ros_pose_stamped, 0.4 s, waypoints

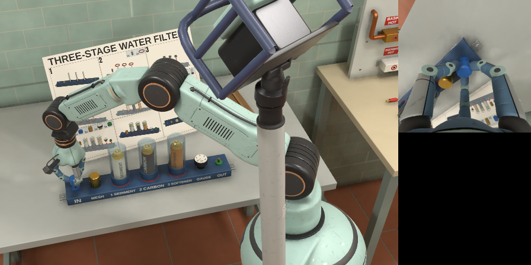R 599 155 74, 0 -1 -100, 91 -43 0, 22, tips 0 -19 146, 15 10 146, -17 10 146. Base. Camera -335 944 1266, 40 -64 -65, -85 -53 1
pose: {position: {x: 0.5993, y: 0.1546, z: 0.0736}, orientation: {x: 0.844, y: 0.536, z: -0.003, w: 0.002}}
gripper: {position: 0.0216}
thumb: {thumb_x: 0.0000, thumb_y: -0.0187, thumb_z: 0.1459}
index: {index_x: 0.0152, index_y: 0.0100, index_z: 0.1456}
middle: {middle_x: -0.0168, middle_y: 0.0100, middle_z: 0.1459}
base: {forward: 0.0000, left: 0.0000, turn_left: 0.000}

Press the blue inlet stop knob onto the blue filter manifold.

pose: {position: {x: 0.5993, y: 0.1547, z: 0.0639}, orientation: {x: 0.845, y: 0.535, z: -0.003, w: 0.002}}
gripper: {position: 0.0070}
thumb: {thumb_x: 0.0000, thumb_y: 0.0087, thumb_z: 0.1301}
index: {index_x: -0.0167, index_y: -0.0092, index_z: 0.1201}
middle: {middle_x: 0.0160, middle_y: -0.0100, middle_z: 0.1201}
